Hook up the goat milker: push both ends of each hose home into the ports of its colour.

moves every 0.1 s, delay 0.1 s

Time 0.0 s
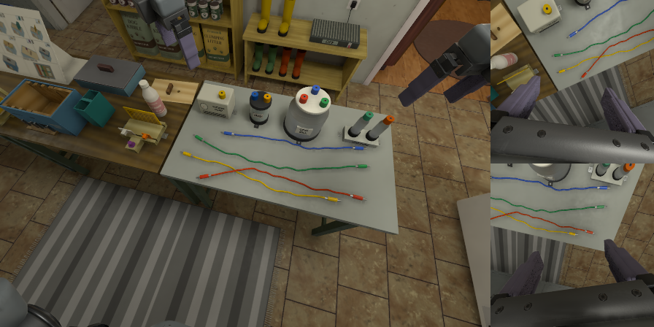C565 R589578322493600505599506514094e557510251 L462579357505600504563500422094e425514286

hold
B505498500
B516494500
B531490499
B543486499
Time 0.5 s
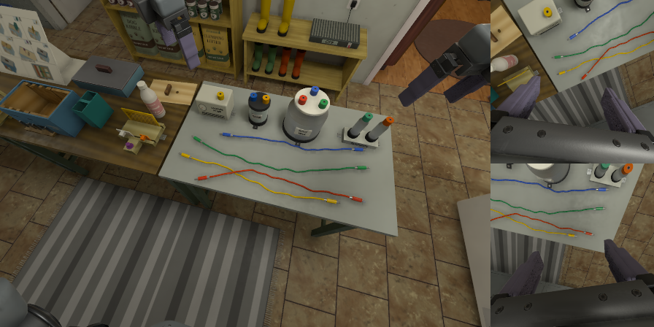C565 R589579322493600505599506514094e557510251 L462579356505600504563500422094e425514286

B549484499
B548483500
B542485500
B531490499
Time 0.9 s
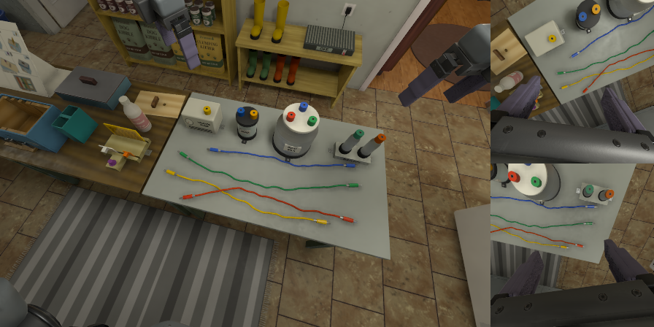C565 R589578323493600505599506514094e557510251 L462578357505600504563500422094e425515286

B516495499
hold
hold
hold
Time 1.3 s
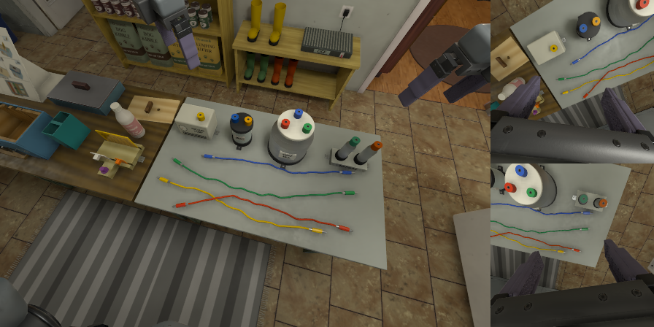C565 R589578322493600505599506514094e557510251 L462579357505600504563499422094e425514286

hold
hold
R501500500500500499460 L500500500500500500460
R506502500498500496460 L500501499500500500460
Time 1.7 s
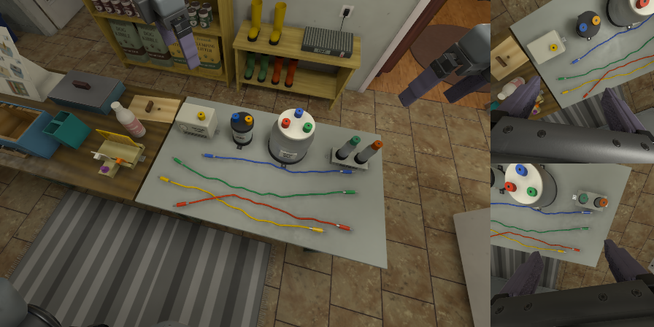C565 R589578322494600505599506514094e557510251 L462579357505600504563500422094e425514286

R512504500495501492460 L499503498500500500460
R518505500492501488460 L499505497500500500460e494497496
R522504499491501485460 L499505496500500500460e494495495
R526502498489502483470 L499506494500500500470
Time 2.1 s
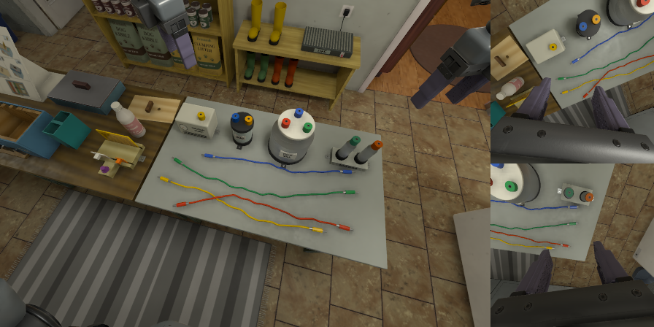C565 R595580322508600496599493513057e556513254 L461580355505600504563500422057e423514285

R527499498487503480500 L499508494
R530496498485504478500 L498510493500501501500
R530493497484505477500 L497511492
R530490497484506476500 L498511492499501501500
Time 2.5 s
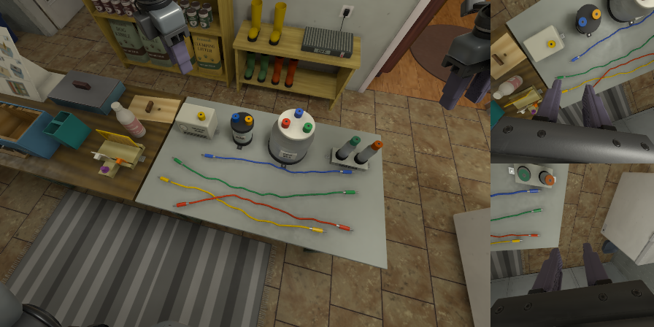C565 R610579321540587472592462513034e556523262 L460585352504600504562500422034e418514284

R529487497484507476500 L498511492499502501500
R529486497484507476500 L498512491499502501500
R527486497484507477500e503534517 L497512491499502501500
R523488498483507477500e500538516 L497512491499502502500
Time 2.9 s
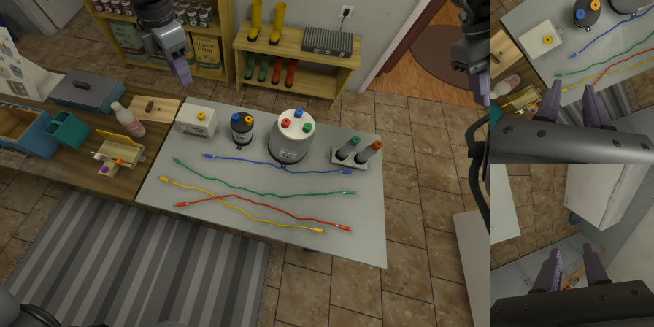C565 R623573320562558448574435516034e559537269 L459590348503600502560500420034e414515285

R520491498482507477500e502543515 L498513490499502502500
R516495498482506477500e504545513 L497514490499502502500
R511498498482505477500e503545511 L497514489499502502500
R506500498482504477500e500543508 L497514489499503502500
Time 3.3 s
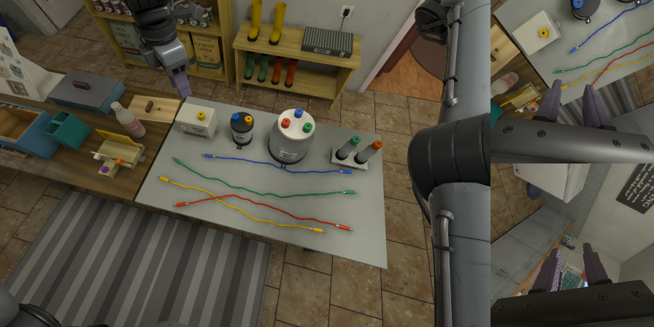C565 R629570319569524432554421527034e560551274 L458595344500600501558501418034e412516285

R503500497482504477500e500541504 L497514489499503502500
R500496495482505477500e496540503 L497514489499502502500
R497492494483505476500e494538502 L497515489499502502500
R493488493484505476500e493535500 L496515489499503502500
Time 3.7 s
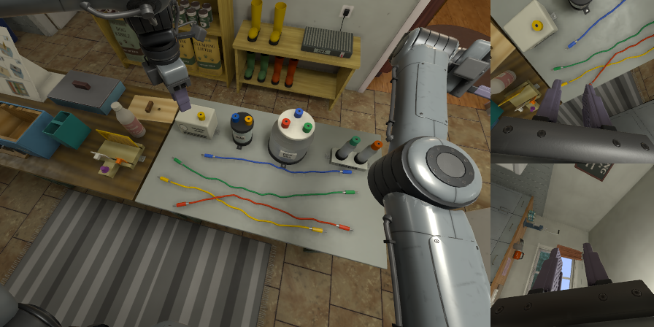C565 R630569316562475426524416549034e559573277 L457603339496600499554502416034e409518285

R491485492484505476500e493535498 L497515489499503503500
R487485492485505476500e493539496 L497515489499503503500e496508505
R484488492485506476500e496544492 L497516489499503502500e494508505
R481491492485507476500e501548488 L496515489499502502500
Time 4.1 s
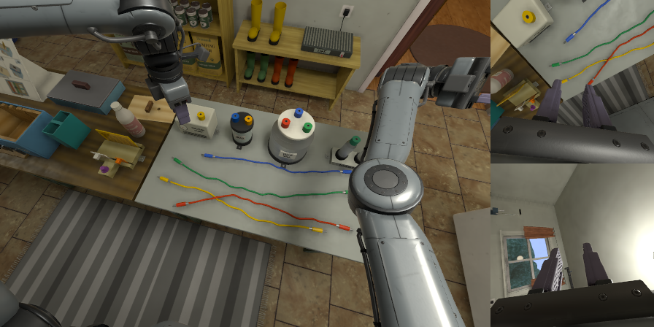C565 R624563313540439432500425567034e556590275 L455609334492600498550502413034e407521287

R478495493485508475500e508549484 L497515489499502502500
R475499494486508475500e514546481 L497515489498503502500
R474502495487508475500e519543478 L497514489498503502500
R472505496487508475500e523537477 L498514490499502502500
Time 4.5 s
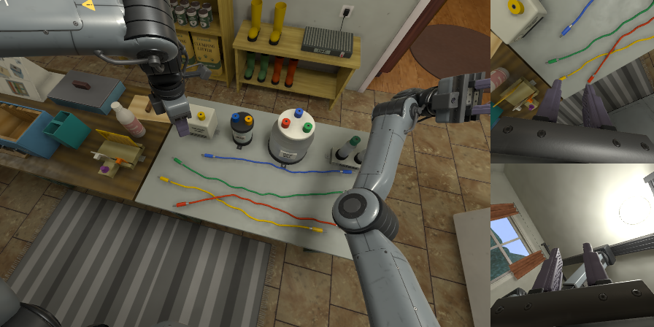C565 R613561310504417444484444581034e562610267 L454616329489599496546502411034e406522288

R472508497488508474500e528532475 L498515489499502502500
R472509497489508474500e535528471 L497514490499503502500
R473511497490508474500e540523469 L497515490499503502500
R475512497491508473500e544515469 L497515490499503502500
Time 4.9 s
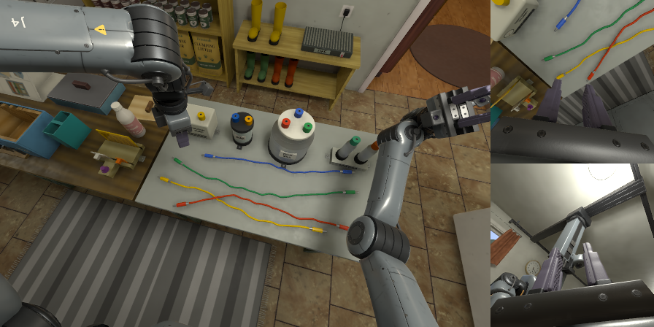C565 R602565309470414459477465591034e571621258 L453622325486599496543502410034e406524289

R476513496491508472500e547508469 L497515489499502503500
R477514496492508472500e547500469 L497514489499502503500
R478515496492507473500e551492467 L497515489499503502500
R478517495492508473500e553484465 L497516490499503502500
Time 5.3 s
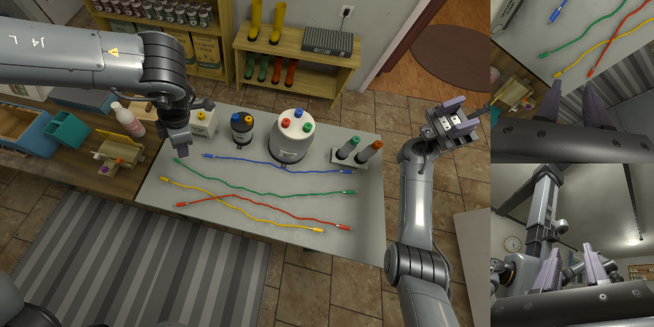C565 R589572307429433476477490597034e596624240 L451629319482598495539502408034e406527291

R479519494492508473500 L497515490499503502500
R482519495493507476500 L497513491499502502500
R485518496494506479500 L498512492499502502500
R488515496495506482500 L498510493
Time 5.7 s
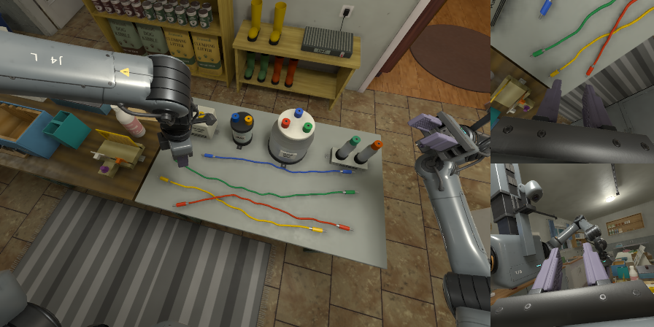C565 R580581305408462491487508599034e615612229 L450635315478597494535502406034e408529293

R493511496497504487500 L499507495500501501500
R495508497498503491500 L499505497500501501500
R494507498498502492500 L499504497
R496507498498502492500 L499504497
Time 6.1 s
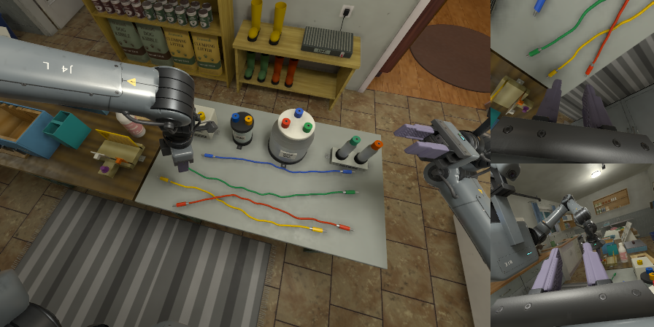C565 R577586303403477497494513599034e623599227 L450638313477597494534502406034e408530294

R496508498498502493500 L499504497500501501500
R494507498498501493500 L499504497
R494507498498501493500 L499504498499501501500
R495509497498502492500 L499504497
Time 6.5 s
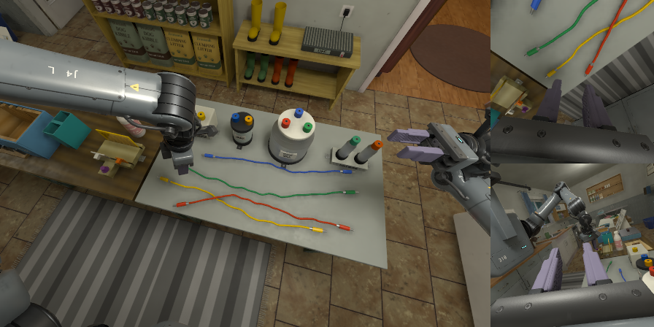C565 R575589303401488500498517599034e626585228 L449640312476597494533502406034e409531294

R496511496498502491500 L499505496
R497511496498502491500e504460494 L499505497500501500500
R496512497497502491500e502463494 L499505497500501501500
R496511498497502490500e501464493 L499505497500501501500
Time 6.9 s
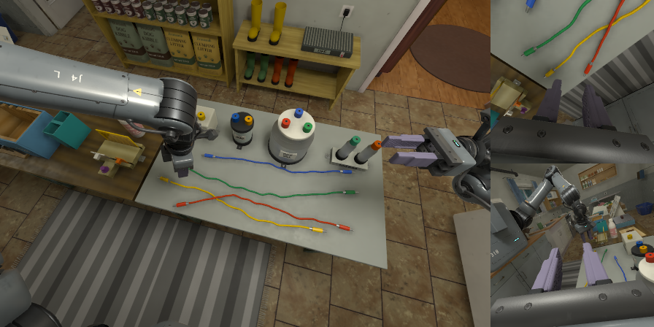C565 R573593301400501504504520598034e628566226 L449642311475597494532502405034e409532295

R497510499498502490500e503470484 L499505497
R497511498498502490500e507478474 L499504497499501501500
R496512495498501490500e507484472 L499505496499501501500
R496511494498501490500e505486477 L499505496
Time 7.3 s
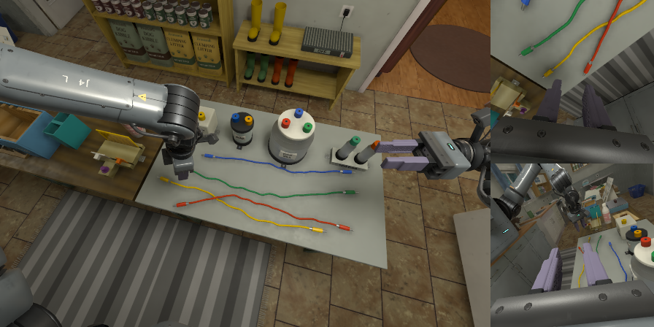C565 R571598300401515505509522597034e630556217 L448644309474596493530502405034e410533296

R497510496498501490500e502487484 L499505497500501501500e499506503
R497511496498501489500e501489490 L499505497
R498511496498501489500e499488494 L499504497500501501500
R498515495498501486500e498485494 L499506496499501501500
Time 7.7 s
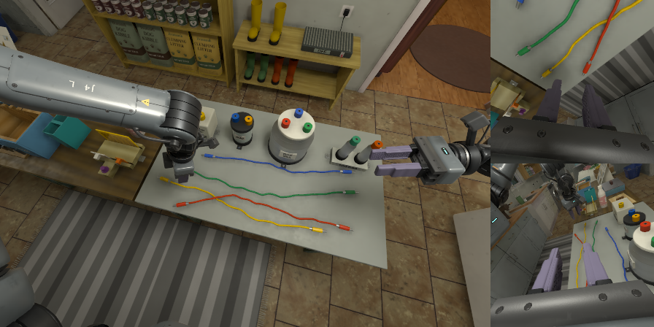C565 R570603298405530506514522597034e631552211 L448647308472596494529502404034e410535297

R499521492497502480500e496482496 L499510495499502501500
R501525489496502474500e494479498 L498512493499502501500
R504528488495501471500e492479504 L497512492500502502500
R505528487495500471500e492483508 L497512492500502502500
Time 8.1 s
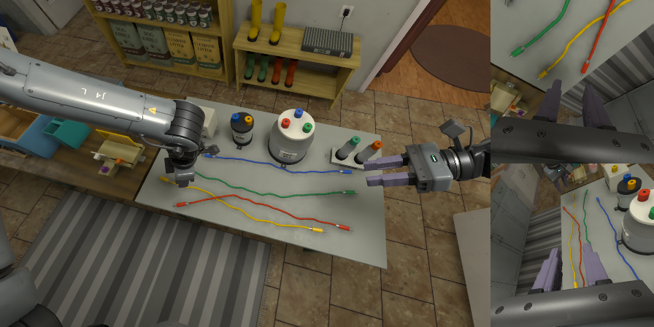C565 R570613293422562506524521595034e629544210 L447652305470595493526501403034e412538299

R504527486495499471500e492486512 L498512493499502502500
R503527485495499471500e491490517 L498512493499502502500
R501526484494498471500e490493523 L498511494499502501500
R499525482494497471500e488496529 L498510494499502501500
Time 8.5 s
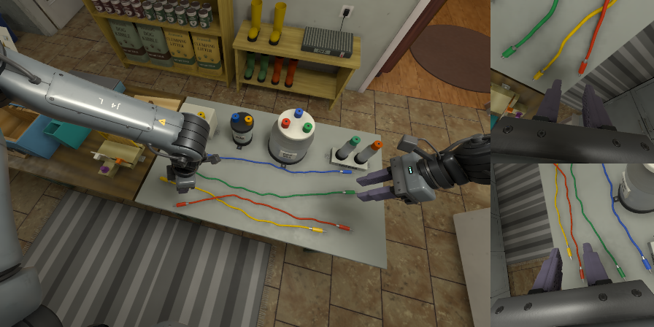C565 R571625287456590499530516594034e625539217 L446657302467594493523501403034e415541301

R499526480494496471500e486500534 L498510494e503510504
R501526477494496471500e483501536 L499510494500501501500e500513505
R505526476495497472500 L498510494499502502500e500515505
R511527477497497472500e470489539 L498511494e501514505
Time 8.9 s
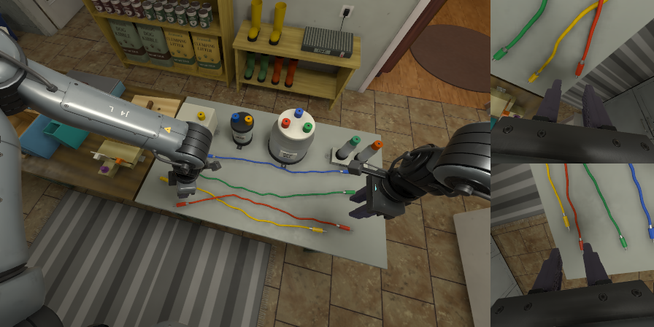C565 R572636277499599490530510595034e617538233 L445661299465593493521500402034e416546303

R518531479498497471500e464492544 L498514494500502501500
R520537486499497475500e464505545 L498515494
R514544498500497484500 L499515494500501501500
R508546507501498492500 L499513495
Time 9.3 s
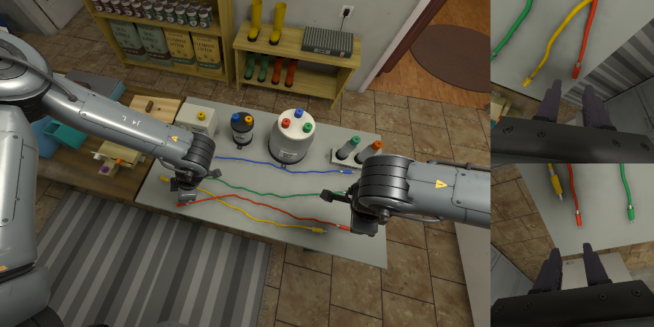C565 R579651271533594489528501596034e606538247 L445667297464593493519500402034e417550304

R505543510e493534520 L499510497
R502536509e499530512 L499508499
R501528506500500501500 L500506499
R502519504 L500504500
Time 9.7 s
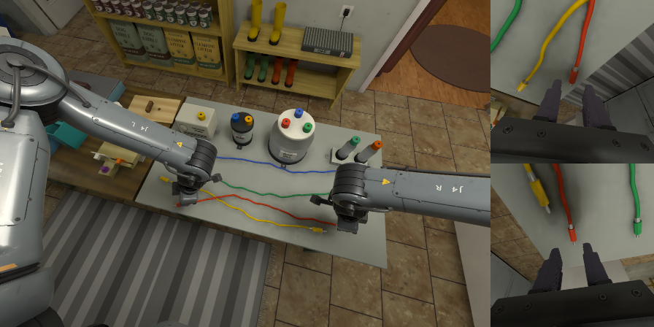C565 R581670275537593490527500596034e601554258 L444672296463593493519500402034e419555305

R501509502
hold
R500499500
hold
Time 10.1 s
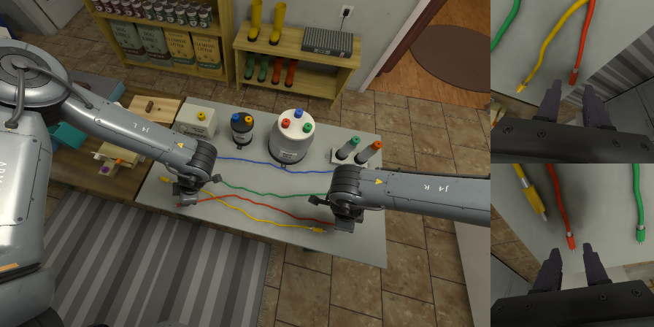C565 R581672276536593490527500596034e601556259 L444672296463593493519500402034e419555305

hold
R503506499 L498506499
R505513497 L495513497499501500500e494514502
R507518496e506517498 L493518496e490522502
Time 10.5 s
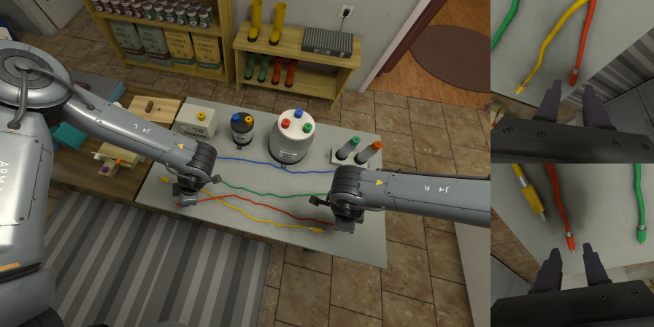C565 R582674276536593490527500596034e601556259 L444674295463593493518500402034e419556306

R507519496e509522496 L492519497500501500500e494522501
R507518497e510520495 L493518498e495515501
R507516498e508517496 L494516499e493515500
R505512499e506515496 L495513499e492515500
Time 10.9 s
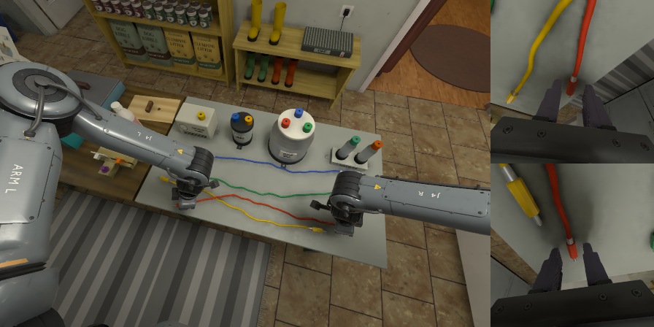C565 R585683274536593490527500596034e605566257 L440683294463593493517500401034e415566306

R503508499e505513496 L496509499e494511500
R502505499e503508497 Le496506500
Re501502499
R500500500
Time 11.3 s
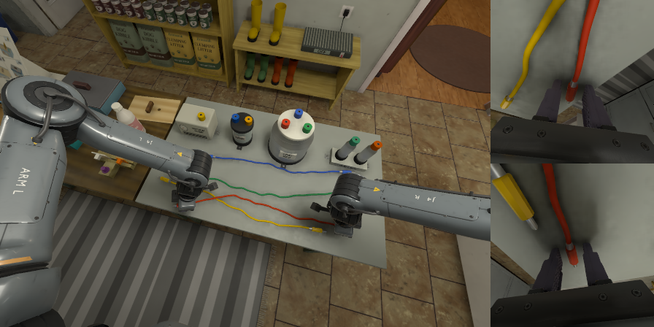C565 R586686273536593490527500596034e606570256 L439686294463593493517500401034e414570306

hold
R500499500500501500466 L500500500500501500466
R500500500
hold
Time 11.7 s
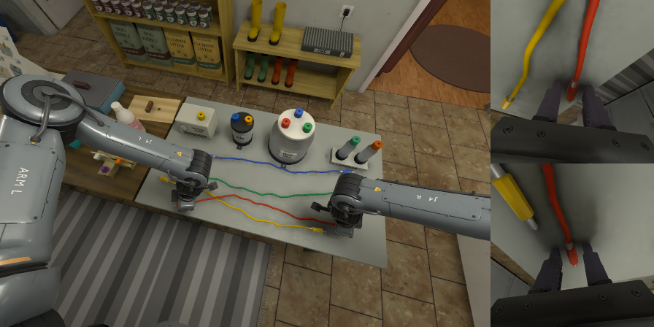C565 R586685274536593490528500596034e607569256 L439685294463593494516500401034e414569306

hold
hold
hold
hold
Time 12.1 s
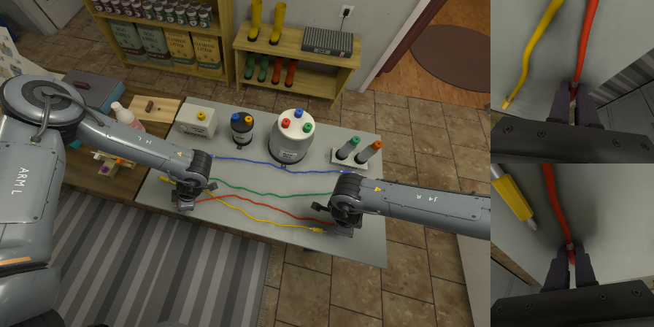C565 R586685274536593490528500596013e606570256 L439685294463593494516500401014e414569306

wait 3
R500494500 L501491501
R500488501 L503482501
R501482503501500501500 L507475504501499499500
R502478504502502502500 L512470506502499497500
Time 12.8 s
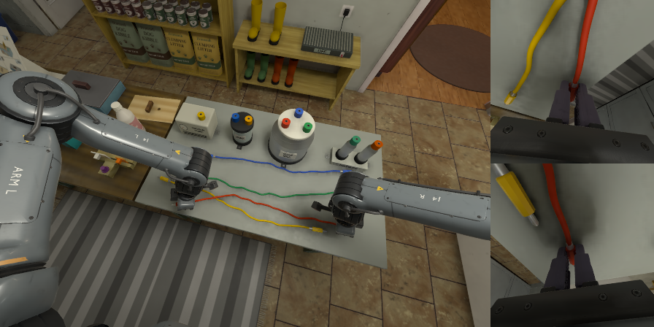C565 R586682274536593490528500596013e607568255 L440681294463593494516500401014e413567306

R503474507506505505500 L517466510503498494500
R504471510510508508500 L522464513505496489500
R506469513514510510500 L527464515507495485500
R507468515516512511500 L530465516508494484500
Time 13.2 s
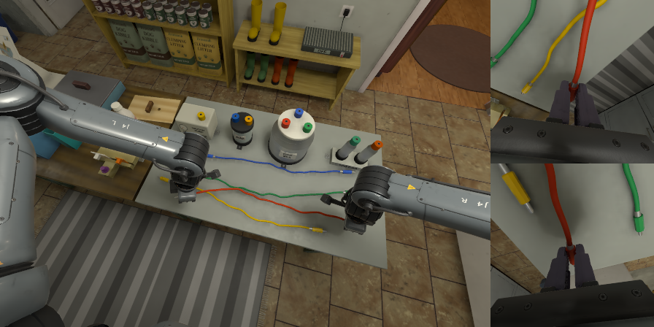C565 R588669277527596498537491593013e619559241 L449664299476597499521504402014e404555302

R509469517516512512500 L532467518509494483500e477482487
R510470520517512513500e526504448 L533469519509494482500
R511472521517513513500e523510448 L533471519509494482500
R512473521517513512500 L533472520510494482500
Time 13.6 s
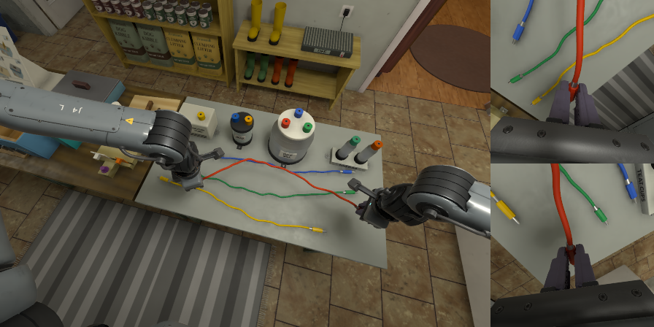C565 R592656286510598520557478579013e630559219 L463650307502599511532510406014e395549296

R513475522517512512500 L534474520509494482500
R513477523517512512500 L534475520509494482500
R513479524517512512500 L534477521510493482500
R513480524517513512500 L533479521510494482500
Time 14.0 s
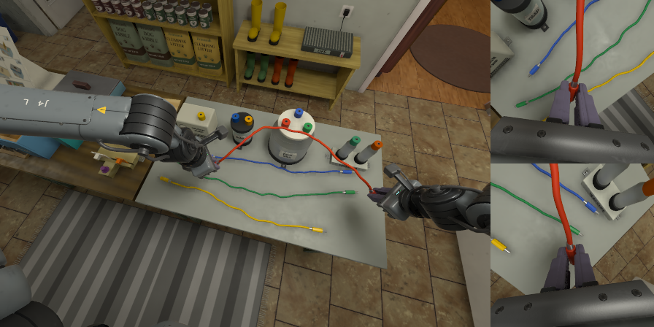C565 R598645296498590544575472560013e635564202 L478638316526593527545513411014e390550294

R514482524517513513500 L534480520509494482500
R514483525517512513500 L534481520509494482500
R514485525517512512500 L534483521509494482500e502509503
R514488525517513512500 L533484521510494482500
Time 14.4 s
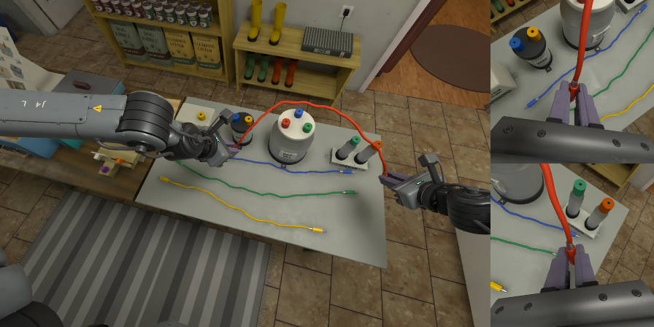C565 R603638305493577563588475540013e635568194 L491630324544580541555512417014e389553294

R513490525517513512500 L534486521510494482500
R512492525517512512500 L534488521510494482500
R512494525517512512500 L534490521510494482500
R511497525517512512500e500504512 L533492521509495483500
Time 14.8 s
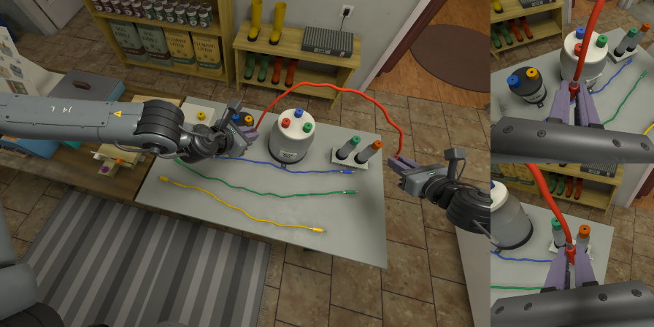C565 R610632318495554584598487514013e635571191 L508623335560556558566506426014e393562298

R509500526514510510500e499502522 L534495523507496486500
R507502528510507507500 L535498525506496490500
R505504526505504504500 L533501524504498494500e533509513
R503506522502502501500 L528503520
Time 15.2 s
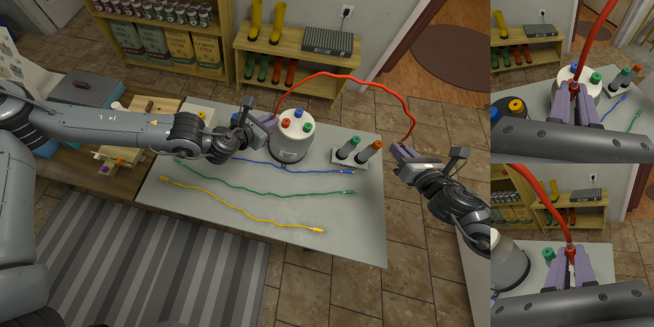C565 R613632328501539592600499500013e635572199 L521621345564539566572500430014e402568302

R500505517 L521505516
R499504512 L515505512
R500502506 L508504506
hold
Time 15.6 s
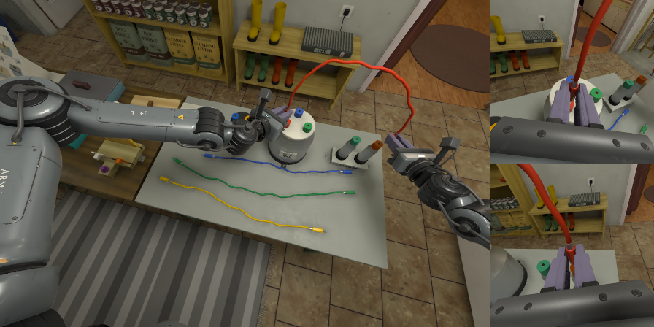C565 R614634336502537593600500498013e634573207 L531623352565537567572500431014e412570306

hold
hold
hold
hold
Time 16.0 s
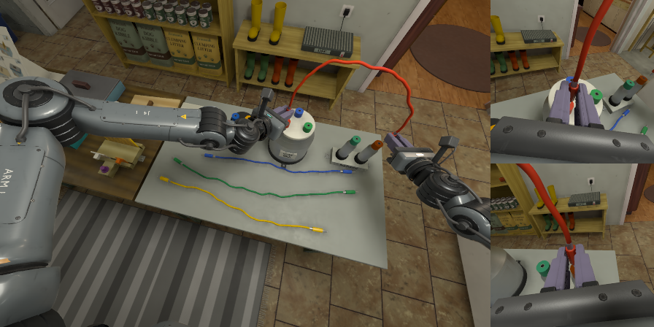C565 R614634337502537593600500498013e634573207 L532623353565537567572500430014e412570306

R500503502 L502502502
R501506505 L503504504
R501507505 L503506504
R500507504 L503508503
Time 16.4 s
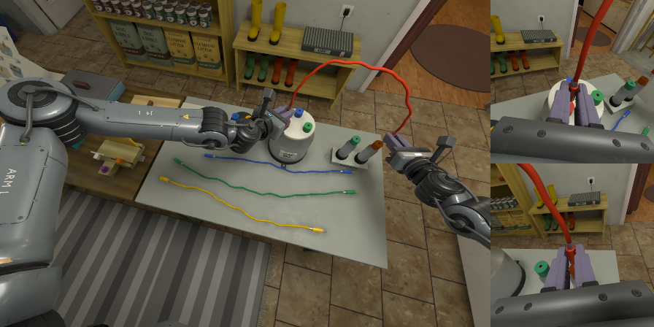C565 R614636338502537593600500498013e634574210 L533624354565537567572500430014e414571306

R500507502 L502508501
R500506501 L501506501
R500507501 L500506500
R500508500 L500508500
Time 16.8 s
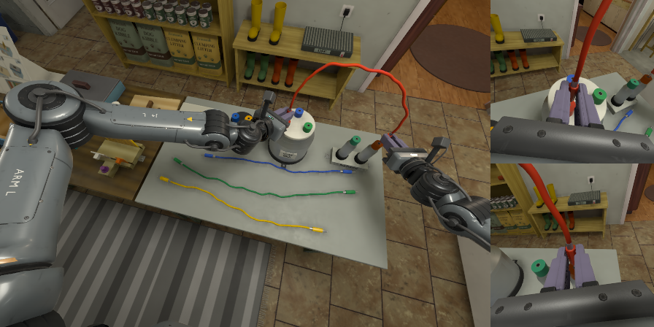C565 R614639339502537593600500498013e633575211 L533628354565537567572500430014e415573306

R500511499 L500510500
R500514498499500500500 L500513499499500501500
R500520495496500500500 L498519498498500502500
R500527492493500499500 L496525496497500504500
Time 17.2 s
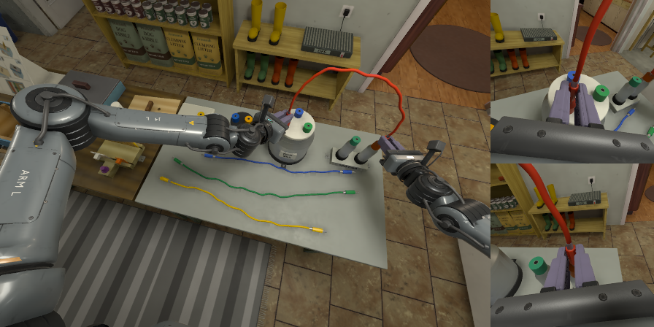C565 R614642339501536593600500498013e633576212 L533631354565537567572500431014e415575306

R500530489492500499500 L495527495496500505500
R500534487491500500500 L494531494495501506500
R500536486 L493532493
L493529493496500506500
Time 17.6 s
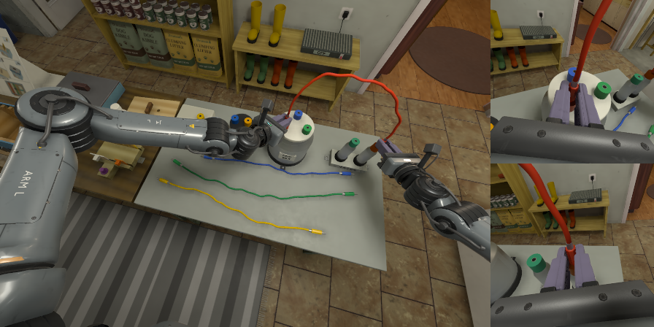C565 R614644339501537593600501499013e632577212 L533633354565538566572500430014e415576306

R500530488 L494527494497500505500
R500525490492501499500 L495523495497500504500
R500517493495501499500 L497516496498500503500e505499501
R500509496497501499500e499504502 L499508498499500501500
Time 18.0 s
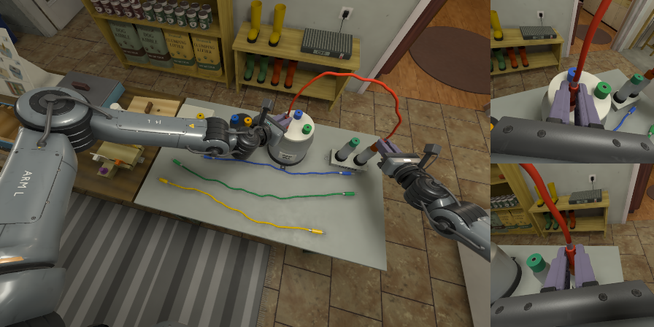C565 R614644339501536593600500499013e633577212 L533633354565538566572500430014e415576306

R501504498498501499500 L500503499500500500500
R501499499499501499500 L500499499
L501498499
R501498500 L501498499500500499500
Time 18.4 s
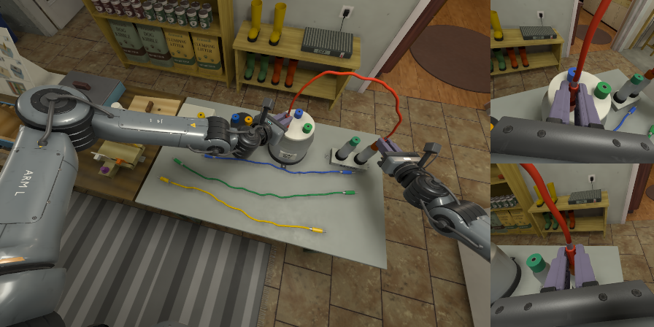C565 R614644339501536593600500499013e633579212 L533633355565537566572500430014e416575306

hold
R501498500500500500500
hold
hold
R501500500 L501500500500500500500
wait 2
